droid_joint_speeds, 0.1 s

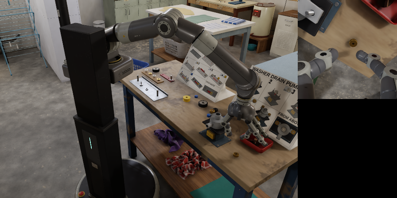R joints 91 64 9 62 -27 65 -18, 106 -703 120, 0 1 -100, 15 -99 -1, 34, tips 0 -30 176, 30 122 159, 0 27 178, -30 123 159. Torso joints 924. Base. Camera -867 -898 866, 70 49 -51, 56 -83 -2

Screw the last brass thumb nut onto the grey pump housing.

[-0.03, 0.41, -0.11, -0.47, 0.08, 0.07, 0.24, 0.78, 0.000, 0.000, 0.000, 0.000, 0.000, 0.000, 0.000, 0.000, 0.000, 0.000, 0.000, 0.000, 0.000, 0.000, 0.000, 0.00]
